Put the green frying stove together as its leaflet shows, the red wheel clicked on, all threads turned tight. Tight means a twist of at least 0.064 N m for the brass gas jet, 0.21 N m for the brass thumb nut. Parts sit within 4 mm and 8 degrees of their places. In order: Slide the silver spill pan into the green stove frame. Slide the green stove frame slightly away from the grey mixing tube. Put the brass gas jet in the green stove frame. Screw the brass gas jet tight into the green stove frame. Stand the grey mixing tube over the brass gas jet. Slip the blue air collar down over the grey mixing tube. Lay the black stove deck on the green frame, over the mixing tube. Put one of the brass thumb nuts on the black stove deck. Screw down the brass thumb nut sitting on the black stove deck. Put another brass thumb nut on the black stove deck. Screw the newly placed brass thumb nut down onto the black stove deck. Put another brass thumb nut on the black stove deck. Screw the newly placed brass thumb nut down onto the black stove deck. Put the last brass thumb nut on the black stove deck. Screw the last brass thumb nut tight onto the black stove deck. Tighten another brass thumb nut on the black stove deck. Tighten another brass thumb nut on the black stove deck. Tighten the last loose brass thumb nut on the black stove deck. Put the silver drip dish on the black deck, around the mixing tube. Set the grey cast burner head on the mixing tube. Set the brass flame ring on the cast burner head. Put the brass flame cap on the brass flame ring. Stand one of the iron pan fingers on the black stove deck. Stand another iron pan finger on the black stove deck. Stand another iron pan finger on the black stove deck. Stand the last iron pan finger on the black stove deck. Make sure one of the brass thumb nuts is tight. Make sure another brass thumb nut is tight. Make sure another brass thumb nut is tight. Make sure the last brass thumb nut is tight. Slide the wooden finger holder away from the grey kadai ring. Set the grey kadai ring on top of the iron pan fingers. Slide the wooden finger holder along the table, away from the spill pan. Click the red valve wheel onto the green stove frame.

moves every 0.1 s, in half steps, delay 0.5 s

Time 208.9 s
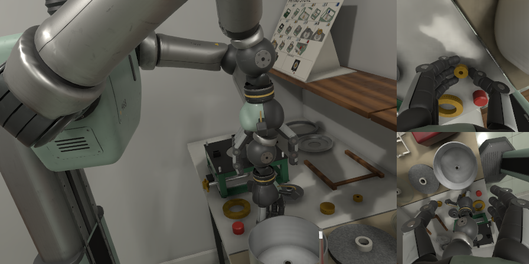C523 R525590403500600501400500508099t500441645i523558647m500558647r477558647e513481338 L528660434501600500444500417023t500518644i523487645m500478647r477486645e522550497

L512454529498424500500
L515458537500420500500t500493498
L517460541500420500500r500499500e489478539
L519462545500420502500m500513496e492462535
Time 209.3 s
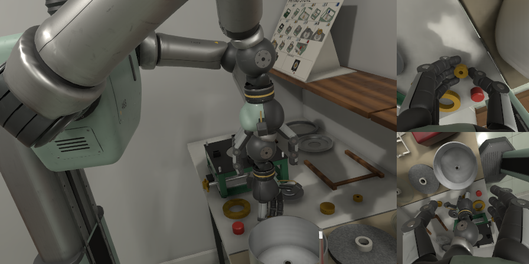C523 R525590403500600501400500508099t500441645i523558647m500558647r477558647e513481338 L529654435501600500458500409022t500518644i523488645m500478647r477488645e522547499

L521464547500420502500e490464535
L521464549500418500500t500493498e488458537
L519464551500418500500i500499500e484466537
L521464551500420500500e480478537
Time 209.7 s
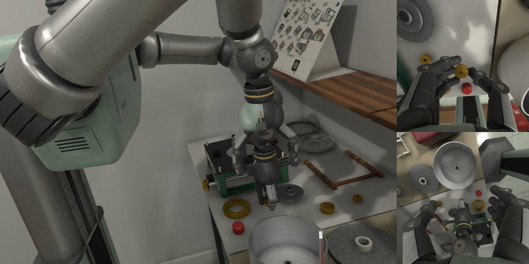C523 R525590403500600501400500508099t500441645i523558647m500558647r477558647e513481338 L532644443501600500517500401023t500519644i523488645m500478647r477488645e519544509

L522466553500420502500e478480538
L522466553500420500500e480468533
L522466553500420500500e480470531
Re500498504 L521466551500420500500e480478529
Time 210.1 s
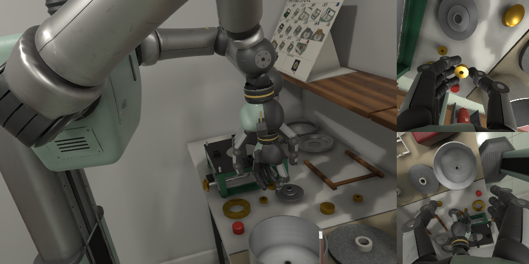C523 R525590403500600501400500508099t500441645i523558647m500558647r477558647e513481338 L537636454500600500571499430023t500519644i523488645m500478647r477487645e516535518

Re500496506 L521468551500418502500e482472523
Re502500504 L523468551500418502500e483472521
Re502504498 L521472551500420500500e483482519
L519474549502420500500e485478515
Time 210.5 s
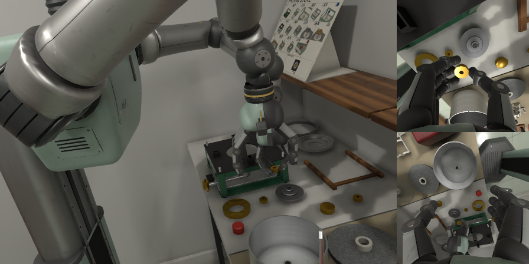C523 R525590403500600501400500508099t500441645i523558647m500558647r477558647e513481338 L542629466500600499599500483023t500519644i523487645m500478647r477487645e511529526

L519478545502420500500e487484515
L517482541500420500500e489486511
L515490537500420500500e492484507
L514498531500420500500e494494506
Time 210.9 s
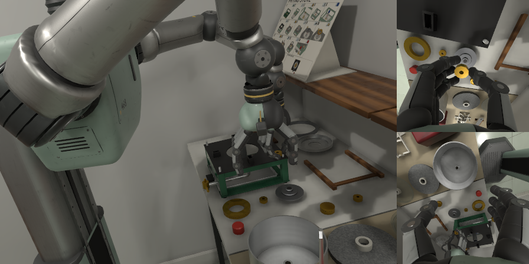C523 R525590403500600500400500508099t500441645i523558647m500558647r477558647e513481339 L547623478500600499590501544023t500519644i523487645m500478647r477487645e506524532

L510510523500430500500e498508502
L505518512500448500500e502512500
L500518504500468500500e504514498
L498508498500486500500
